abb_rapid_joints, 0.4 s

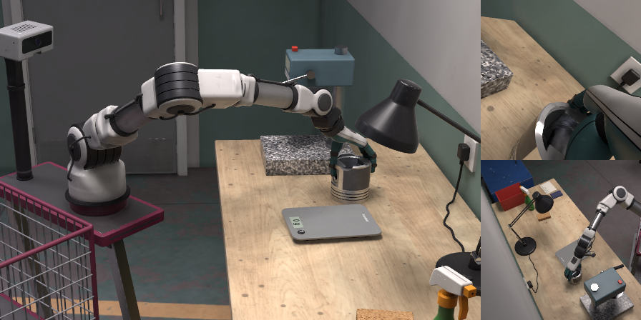R joints 102 55 75 97 111 -37 -159, 697 -624 81, 2 0 -100, 89 -46 2, 87, tips 15 5 125, 22 113 121, 4 100 125, -12 103 122. Camera -971 -1699 894, 70 61 -37, 66 -75 1
MoveAbsJ [101.7,55.5,74.8,96.6,111.3,-36.6,-159.4], vmax, fine, tool0;
g_MoveTo 87.0;
Set_thumb [14.7,4.6,125.4];
Set_index [22.1,113.3,120.8];
Set_middle [4.1,99.9,125.1];
Set_ring [-12.3,102.8,121.6];

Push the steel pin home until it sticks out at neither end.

MoveAbsJ [95.8,47.0,65.0,98.5,105.1,-35.6,-134.4], vmax, fine, tool0;
g_MoveTo 72.1;
Set_thumb [17.6,34.9,123.4];
Set_index [19.8,87.7,128.1];
Set_middle [4.4,88.6,125.1];
Set_ring [-12.5,99.0,122.4];
